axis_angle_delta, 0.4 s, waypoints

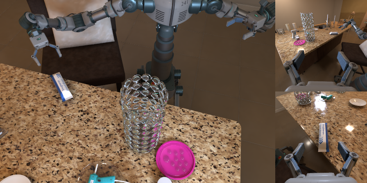R 441 -610 116, 68 48 -55, 58 -81 0, 96. L 369 256 260, 48 -87 -16, -88 -48 -4, 96. Base. Camera 1156 -168 884, -58 -1 -82, -2 100 0

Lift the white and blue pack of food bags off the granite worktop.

right position: 0.9 -0.2 -1.9; rotation: -0.36 0.57 -0.74 2.7
left position: 0.0 0.0 0.0; rotation: -0.62 -0.77 -0.14 0.1
base: 0.0 -0.1 0.1
